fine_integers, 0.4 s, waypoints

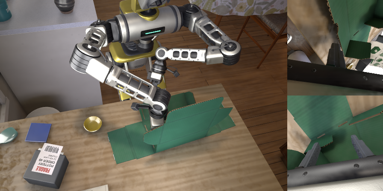R 469 -131 91, -7 0 -100, -95 29 7, 77. L 299 -60 45, 53 -41 -75, 58 -46 67, 0. Base. Camera 882 -389 952, -53 26 -81, 36 93 6
46930,-13085,9128,18394,-24739,-709,7721,29889,-6035,4460,22091,10708,4132,0,0,0,0

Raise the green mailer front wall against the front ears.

46864,-13182,8110,18301,-24489,-977,7781,32661,-6002,4944,22073,10753,4040,15,-1,-2,-2
